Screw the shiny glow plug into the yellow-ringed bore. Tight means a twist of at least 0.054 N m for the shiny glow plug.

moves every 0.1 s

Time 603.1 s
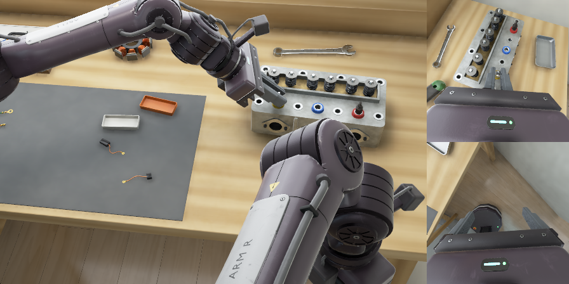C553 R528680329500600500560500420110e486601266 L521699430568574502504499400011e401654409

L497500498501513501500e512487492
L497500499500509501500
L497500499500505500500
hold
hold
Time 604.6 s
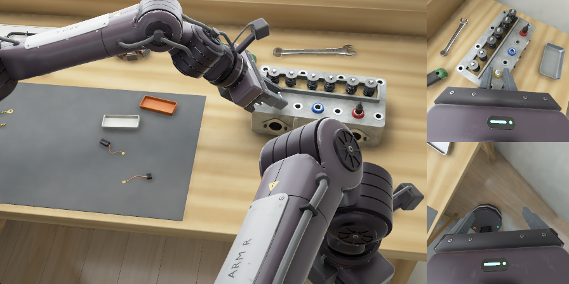C553 R528679329500600500560500420110e487600266 L520699431564574518528500404024e401655409

L499499501500465500500
L499500500500467500500
L498499500500471500500
L497499500500478500500
L497498500500484500476e520493481
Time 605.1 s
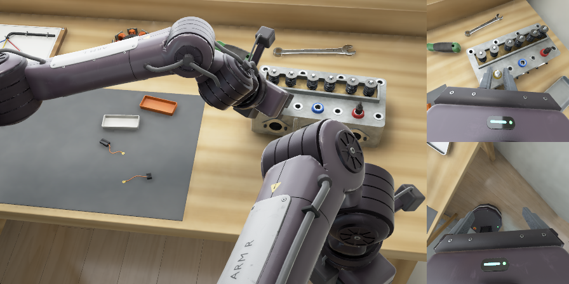C553 R529680329500600500560500420110e487600266 L520699431543574551577499436024e412655400

L497499500500491500500
hold
hold
hold
hold
L498500500500501500500
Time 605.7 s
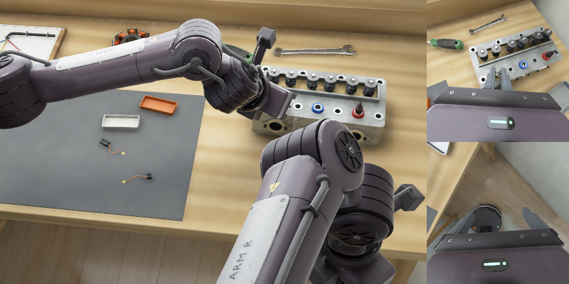C553 R528679329500600500560500420110e486601266 L520699431541574554580499440011e415654398

L498500500500506500500
L498500500500512500500
L498500500500517500500
L499500499500521501500
L499500499500522501500
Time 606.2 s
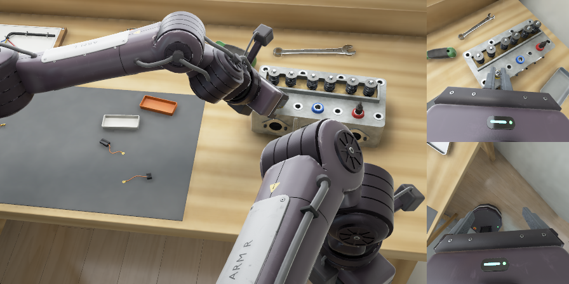C553 R528679329500600500560500420110e486601266 L520699431553574541562499422011e407655404

L499500499501522500500
L499500499501522500500
L499500499500522500500
L498500499500521500500
L498500499501519501500
